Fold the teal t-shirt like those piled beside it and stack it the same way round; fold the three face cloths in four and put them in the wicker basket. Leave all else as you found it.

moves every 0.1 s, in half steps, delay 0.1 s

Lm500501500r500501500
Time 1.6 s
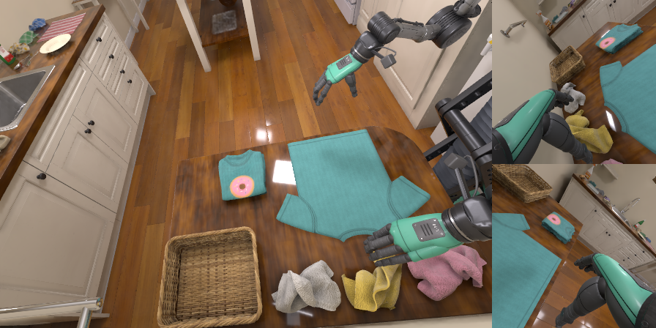C555 R547650401500600499400500492096t515488623i521606624m504606625r487607622l472604602e637633445 L556651285500600500600500508096t515512623i521394624m504394625r487393622l472396602e662621276

R496500499t500504501i500498501m500499500r500499500l500499500 L495500505t500497501i500502501l500501500
R491504496t500508502i500496501m500498500r500497500l500498501 L484504511t500492502i500504501m500502500r500503500l500502501
R484506493t500501500i500499500m500499500 L473506517t500499500i500501500m500501500
R480508492t500501500i500498500r500499500l500501500 L465506521t500491502i500505501m500505500r500504500l500502502
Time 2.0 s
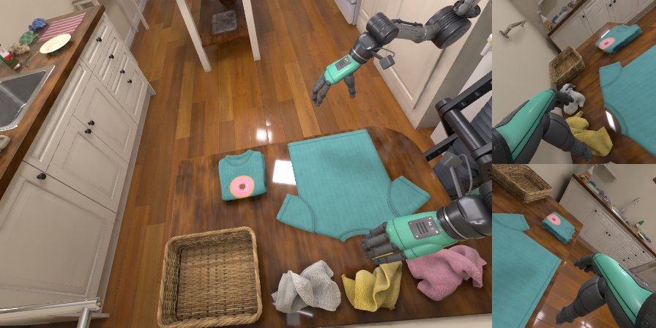C555 R546650400501600499400500492096t515493624i521603625m504605625r488605622l472603603e637633444 L554651286500600500600500508096t515507624i521397625m504395625r487395622l472397603e661621276

R478508492t500499500i500499500r500497500l500498501 L460508524t500501500i500502500m500503500l500500501
R476510490t500502501i500497501m500499500r500499500l500501500e479494498 L457508529t500499500m500501500r500501500l500499500
R473512489t500504500i500496500m500495500r500495500l500498501e476492503 L453510531t500500499i500502500m500504500r500503500l500502501
R469510490t500504500i500496500r500496500l500499501 L452510534t500495501i500503501m500502500r500506500l500506503
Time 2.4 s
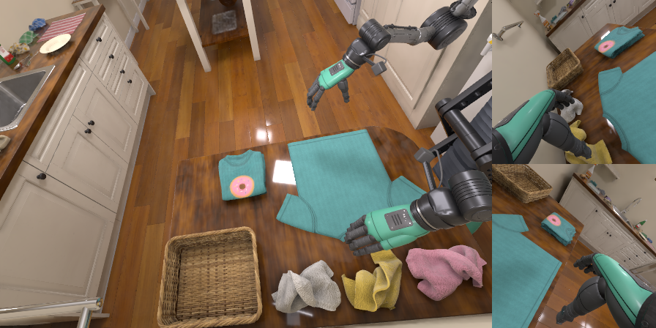C555 R541652398501600500400501492095t515493624i521601625m504605625r488602622l472602603e633632443 L545653292500600500600500508092t515506625i521400625m504398625r488398622l472397603e652622280

R469512488t500503500i500495500m500495500r500495500l500494503e473490497 L448512535t500499500i500503500r500503500l500501501
R467512486t500503500m500495500r500495500l500494503e469486506 L444512537t500498500i500501500m500501500r500505500l500502501
R465512488t500504500i500495500m500495500r500495500l501493503e468486504 L442512538t500489501i500505501m500504500r500504500l500502501
R465514488t500504500i500496500m500495500r500495500l500499500e472488493 L440512538t500500499i500501500m500503500r500503500
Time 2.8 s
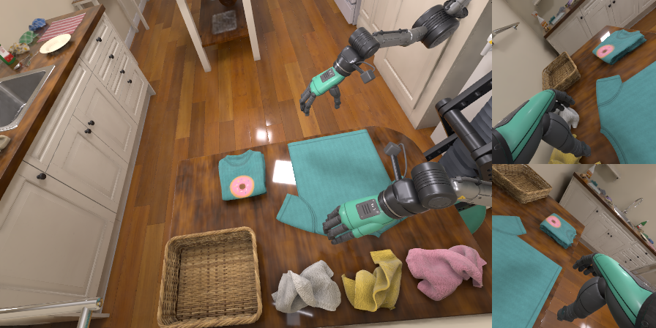C555 R534655395501600500400501492084t515497625i521595625m504598625r488596622l472597606e627630443 L534656299500600500600500508086t515503625i521403626m504401625r488404622l472402606e641623286

R467514486t500504500i500495500m500495500r500495500l500496502 L440512538t500498499i500503499m500505500r500505500l500504502
R467512486t500504500i500496500m500495500r500495500l500496502e473488489 L440510538t500500499m500506500r500505500l500504502
R467512486t500504500i500495500m500495500r500495500l500493503e472486493 L442512540t500496500i500507500r500505500l500504502
R467514488t500504500i500495500m500495500r500495500l501496501e471484495 L442512540t500495500i500506500m500505500r500505500l500504501
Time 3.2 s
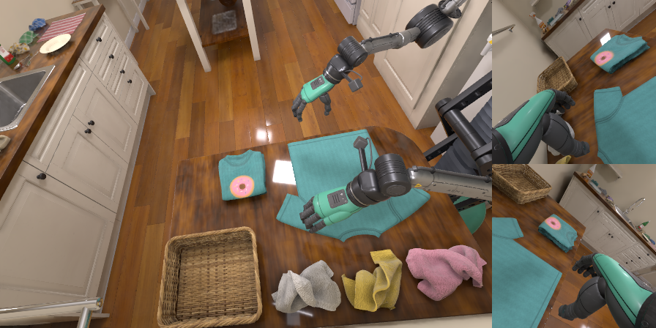C555 R527658392501600500400501492073t515502625i521590625m504592625r488590622l472592608e621627441 L521659307500600500600500508077t515499624i521407625m504407625r488410622l472408608e629622293

R467514488500500502500t500504500i500495500m500495500r500495500l500495501e472484493 L444512537t500495500i500506500m500505500r500505500l500505501
R467512488t500504500i500496500m500495500r500496500l500497500e471482495 L448512535t500496500i500505500m500505500r500505500l500505500
R471510487t500504500i500495500m500495500r500495500l500499499e469480500 L451510532t500496500i500505500m500505500r500505500l500505500
R473510489t500504500i500496500m500495500l499502499e468478504 L453508529t500496500i500506500m500505500r500504500l500504500
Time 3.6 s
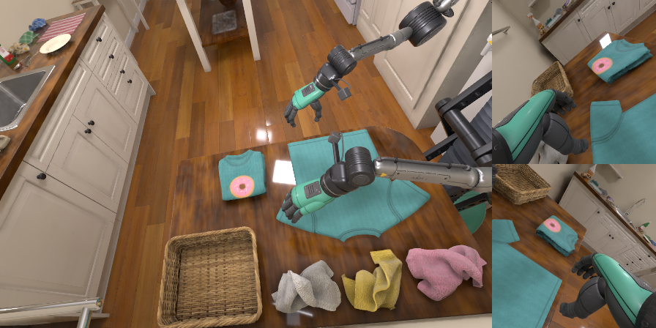C555 R520661390500600500400500492063t515507625i521584625m504586625r488584622l473583611e614624440 L509661315500600500600500508065t515493624i521414625m504413625r488415622l473414609e618617302

R476508490t500504500i500496500m500495500r500496500l499503498e473480499 L456508527t500496500i500505500m500505500r500504500l500503500
R478508492t500504500i500497500m500495500r500497500l499503498 L460508526t500496500i500505500m500505500r500504500l500503500
R480506492t500504500i500497500m500496500r500497500l499505498 L466506523t500495500m500505500l500503500
R484506493t500504500l499508498e484488493 L473504519
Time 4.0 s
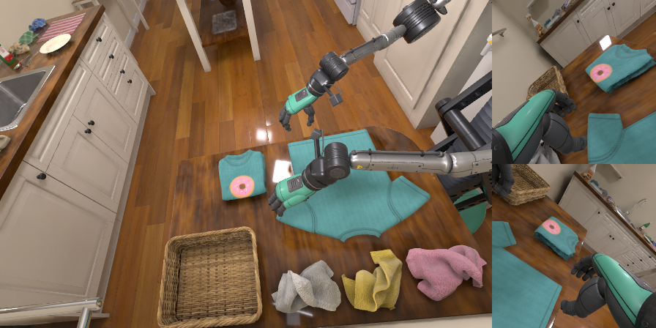C555 R514663388500600500400500492053t515511625i521579625m504580625r488580622l473582611e609620439 L500663321500600500600500508054t515489624i521421625m504419625r488420622l473419609e609610309

R489502496t500501500m500499500e486490501 L482502512t500496500i500502500m500501500
Rt500507500i500496500m500498500 Lt500491499i500506499m500503499
R500500500t500502500i501500500m500499500l500500499 Lt500498500i500501500m500501500
Rt500505500i500498500m500498500l500493500 L500498500i500499500
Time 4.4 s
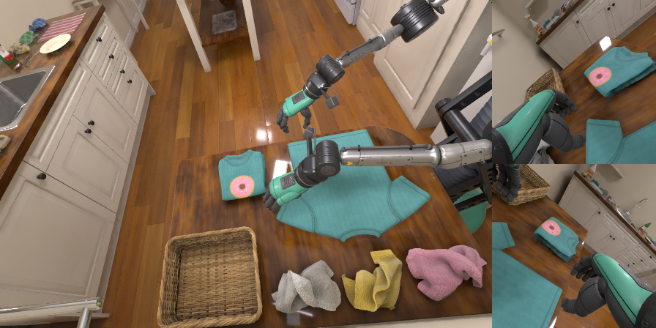C555 R512664387500600500400500492046t515516625i521576625m504578625r488578622l472590609e607618438 L497664323500600500600500508043t515482624i521425625m504422625r488421622l472420609e605606313

Rt500499500i500502500m500501500
Lt500502500
R500506500m500501500l500497500e503508493 L500506500
R500520500e508528486 L500520500e499524504
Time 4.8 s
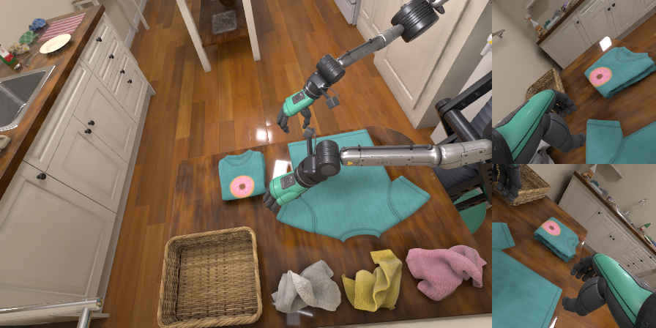C555 R512664387500600500400500492046t515517625i521577625m504578625r488578622l472583609e607618438 L497664323500600500600500508046t515484624i521423625m504422625r488421622l472420609e605606313

R502538500e509550482 L502538500e500544508
R502552500e510560480 L502554500500500498500e500554508
R500550500e509558482 L500552500e499554506
R500542500500500500500e506554487 L498542500e500554502
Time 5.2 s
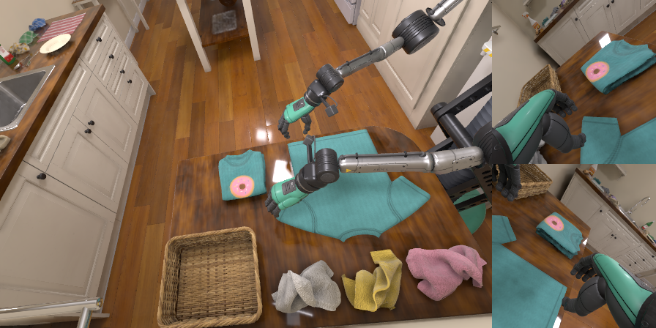C555 R513673387500600500400500492047t515516625i521578625m504578625r488578622l472581609e609626435 L497673323500600500600500508047t515484624i521423625m504422625r488421622l472420609e605613315

R500540500e504552487 L500538500e502556502
R500534500e503552485 L500534500e502556502
R500522500e503550485 L500522500e502556500
R500506500e504530489 L498504500e502534500
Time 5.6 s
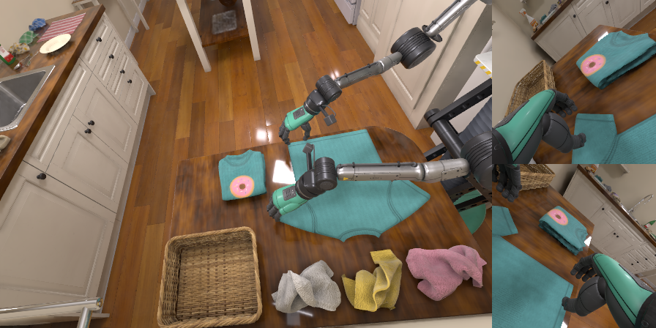C555 R513681387500600500400500492047t515516625i521578625m504578625r488578622l472581609e610638432 L497682323500600500600500508047t515484624i521423625m504422625r488421622l472420609e605625315

Re503508493 L500496500e502510502
R500494500
hold
hold
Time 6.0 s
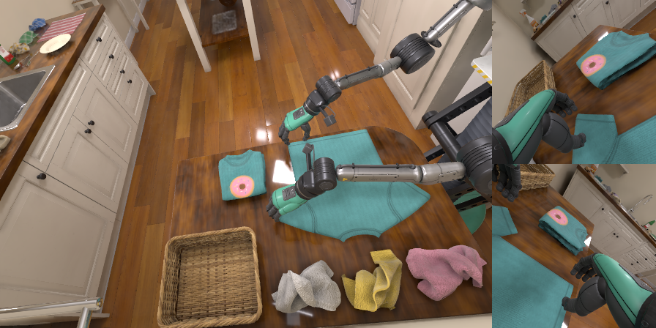C555 R512681387500600500400500492047t515516625i521578625m504578625r488578622l472581609e610642431 L497681323500600500600500508047t515484624i521423625m504422625r488421622l472420609e605629315

R500506500t500501500i500499500m500499500r500499500l500499500 L500506500t500498500r500501500l500501500
R498512502t500502500i500497500m500497500r500497500l500497500e496498509 L500512498t500494500i500503500m500502500r500503500l500502500
R500516502t500505500i500498500m500499500e495496515 L500516498t500498500i500501500m500501500l500502500
R501518504t500502500i500498500m500498500e495496515 L500518498t500492499i500504500m500503500r500504500l500503500
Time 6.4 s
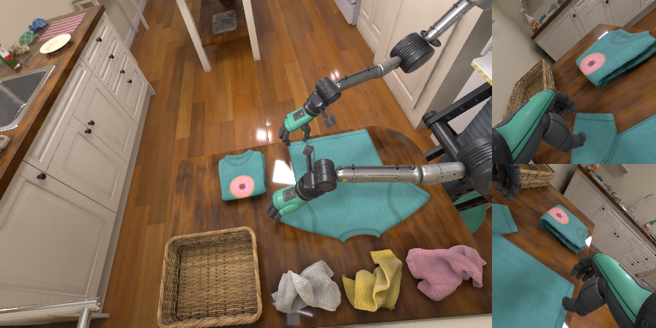C555 R512683387500600500400500492044t515517625i521576625m504576625r488577622l472579609e610642431 L497683323500600500600500508043t515481624i521424625m504423625r488423622l472421609e605629316

R500518502t500504499i500498500r500498500l500498500e496496511 L500520498500502502500t500499500i500502500r500502500
R499520504t500510498i500494499m500496499r500497500l500497500e496498511 L499520496t500496500m500501500r500503500l500503500
R498520502t499500500i500499500m500499500l500497500e496496509 L499520496t501489498i500506499m500503499
R498518502500502500500t500506499i500497499m500498499r500497500l500497500e496496511 L499518496t500501500i500500501m500501500r500503500l500503500
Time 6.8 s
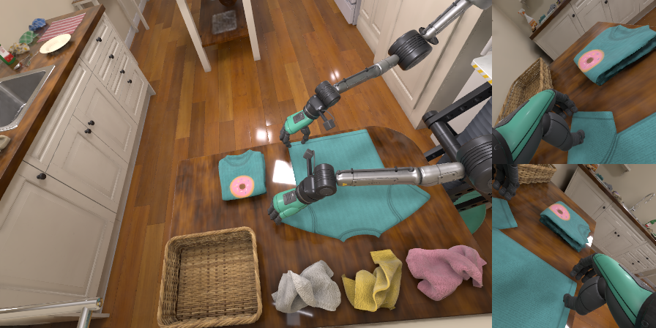C555 R512687388500600500400500492033t515524624i521572625m504574625r488574622l472576609e609641434 L496687322500600500600500507037t515478624i521426625m504425625r488426622l472424609e605628316

R500516502t500497501i500499501m500499501e494496511 L500514498t500496500i500503500m500502500
R500514502t500503500i500498500m500499500e496496509 L500514500t499505501i500500501
Rt501509499i500495500m500498500e497498505 L500506500t500499500i500502499
Rt500501500i500499500m500499500 Lt500503500i501500500m500502500
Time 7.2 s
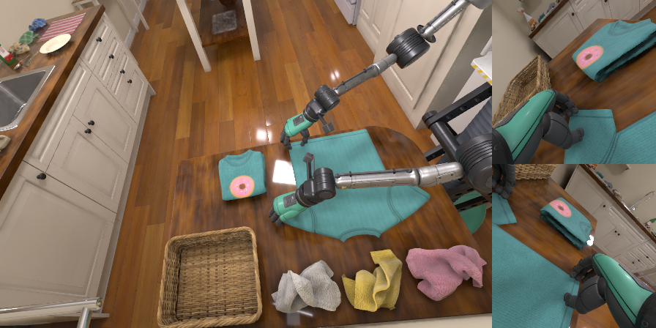C555 R512690388500600500400500493032t515525624i521571625m504573625r488572622l472574609e608640436 L496690322500600500600500507032t515475624i521429626m504427625r488429622l472426609e604628316

Rt500496500i500501500m500499500
Rt499493501 L500500500i500499500
hold
hold
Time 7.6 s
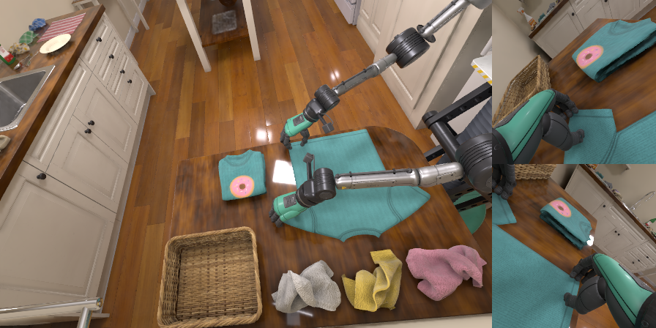C555 R512690388500600500400500493032t515524624i521571625m504572625r488572622l472574609e608640436 L496690322500600500600500507033t515477624i521429625m504429625r488429622l472427609e604628316

R502504500 L500502500
R502506500 L500504500
R500508500 L500506500
R500506500 L500506500
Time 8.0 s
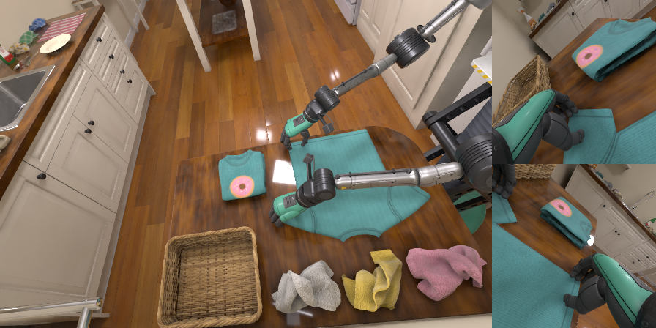C555 R512691388500600500400500493034t515523624i521571625m504572625r488572622l472574609e608640436 L496691322499600500600501507033t515477624i521429625m504429625r488429622l472427609e604627316

R500506500 L502508500
R500506500 L502508500
R500506500 L502508500i500500501
R500508500 Lt500498500r500504500l500504500
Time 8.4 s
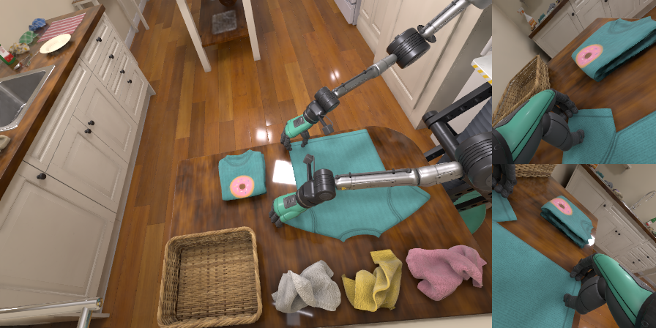C555 R512693388500600500400500493034t515523624i521571625m504572625r488572622l472574609e608640436 L496692322499600500600501507033t515477624i521429625m504429625r488429622l472427609e603627316

R500508500 Lt500493499i500502500m500501500r500505500l500505500
R500508500 L502510500i500503499m500502500r500505500l500505500
Lt500495499i500502499l500503500
R500508500502500500500 Lt500499500i500501500r500502500l500502500
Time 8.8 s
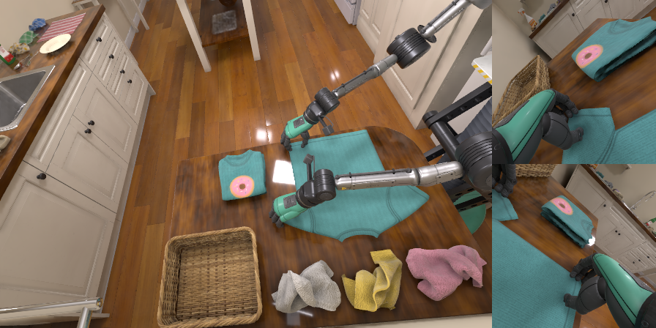C555 R512693388500600500400500493033t514523624i521571625m504571625r488572622l472574609e608640436 L496692322499600500600501507027t515472623i521431625m504431625r488433622l472431609e603627316

Rt501500500 Lt500501500
Lt500502501i500499501
Rt501502500i500498500m500498500r500498500l500498500 Lt500500501i500500501r500501500l500501500
Rt501506499m500499500r500495500l500495500 Lt500498500i500501500m500501500
Rt502514497i500494499m500497499 L504510499t500495499i500503499m500502500r500502500l500502500
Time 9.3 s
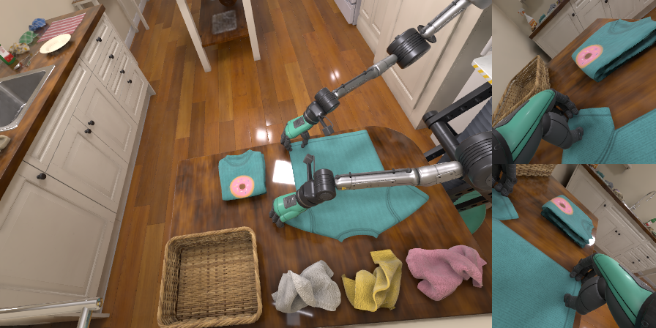C555 R512693388500600500400500493032t514523624i521570625m504571625r488571622l472573609e608640435 L496692322499600500600501507026t515472624i521432625m504431625r488435622l472433609e603627317

R502508502t503524493i500489497m500495498r500496500l500496500 L506510499t501492498i500505499m500504500l500502500
Rt503530489i500484495m500492497 Lt501490498i500506499m500504499
R504506501t502524490i499486496m500492498r500497500l500497500 L506508499t502485496i500508499m500505499
Rt501514494i499490497m500494499r500497500l500497500 L506508501t502483494i500510497m500506498r500502500l500502500
